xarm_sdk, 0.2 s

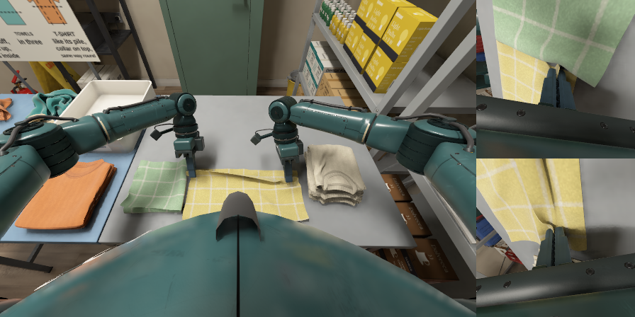R 418 -154 838, -47 -17 -87, 88 -4 -47, 2. L 435 141 838, -50 -5 -86, 87 -2 -50, 2. Base. Head 0 53. Camera 103 0 1346, 61 0 -79, 0 -100 0
right.set_servo_cartesian([418.3, -154.5, 838.5, -151.6, 9.6, 92.8])
right.set_gripper_position(15)
left.set_servo_cartesian([434.8, 141.5, 838.5, -149.9, 3.3, 90.3])
left.set_gripper_position(15)
base.move(0.0, 0.0, 0.0)
head.move(0.0, 52.6)

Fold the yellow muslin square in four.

right.set_servo_cartesian([418.9, -153.9, 836.4, -151.7, 9.6, 92.7])
right.set_gripper_position(0)
left.set_servo_cartesian([434.7, 142.9, 836.4, -150.0, 3.0, 90.6])
left.set_gripper_position(0)
